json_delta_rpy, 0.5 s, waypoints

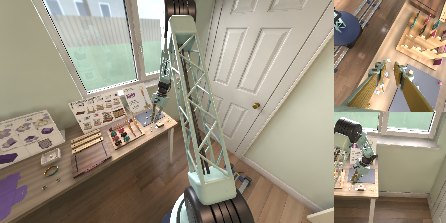R 715 -222 123, 0 37 -93, 94 32 13, 26. Base. Camera 48 156 790, 62 -50 -60, -62 -78 0

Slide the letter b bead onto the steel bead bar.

{"arm": {"position": {"x": -3.6, "y": 37.1, "z": -65.5}, "rotation": {"roll": -21.6, "pitch": 0.2, "yaw": 15.8}}, "base": {"forward": 0.0, "left": 0.2, "turn_left": 0.0}}
